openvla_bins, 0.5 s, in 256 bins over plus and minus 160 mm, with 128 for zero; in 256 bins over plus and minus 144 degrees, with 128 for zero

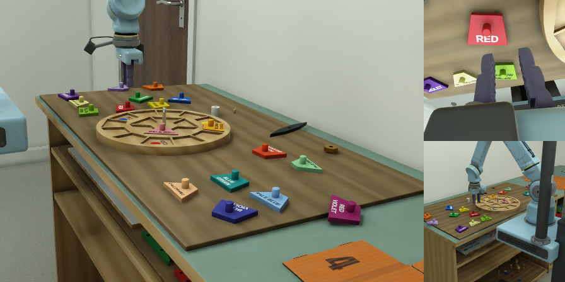R -225 -161 1342, -4 95 31, 42 30 -86, 25. Base. Camera 1126, 4 -95 -31

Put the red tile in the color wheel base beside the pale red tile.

121 149 147 128 131 129 90 128 128 128
